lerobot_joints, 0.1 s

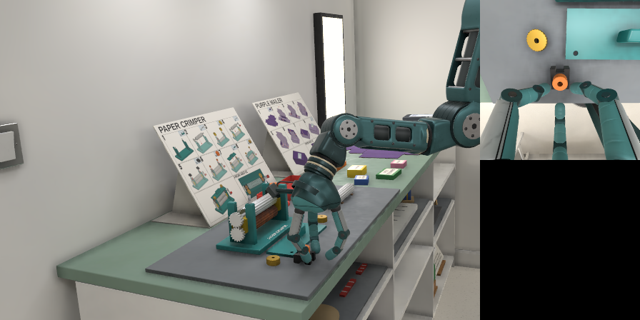R joints -15 8 92 13 -62 160, 474 130 894, 0 0 -100, -84 -55 0, 36, tips 0 -27 153, 25 14 153, -20 12 151. Torso joints 812. Base. Camera 560 1089 1277, 6 -98 -19, -100 -4 -7
{"j1.pos": -15.2, "j2.pos": 8.2, "j3.pos": 91.9, "j4.pos": 13.1, "j5.pos": -62.2, "j6.pos": 159.9, "grip.pos": 24, "thumb_x.pos": 0.0, "thumb_y.pos": -27.3, "thumb_z.pos": 152.9, "index_x.pos": 24.6, "index_y.pos": 14.2, "index_z.pos": 153.1, "middle_x.pos": -20.1, "middle_y.pos": 11.6, "middle_z.pos": 150.9, "t1.pos": 812.1, "forward.pos": 0.0, "left.pos": 0.0, "turn_left.pos": 0.0}

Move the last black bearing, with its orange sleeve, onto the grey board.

{"j1.pos": -15.1, "j2.pos": 8.3, "j3.pos": 94.6, "j4.pos": 12.8, "j5.pos": -64.9, "j6.pos": 160.5, "grip.pos": 26, "thumb_x.pos": 0.0, "thumb_y.pos": -26.7, "thumb_z.pos": 152.8, "index_x.pos": 24.5, "index_y.pos": 14.1, "index_z.pos": 152.1, "middle_x.pos": -23.0, "middle_y.pos": 13.0, "middle_z.pos": 151.5, "t1.pos": 812.1, "forward.pos": 0.0, "left.pos": 0.0, "turn_left.pos": 0.0}
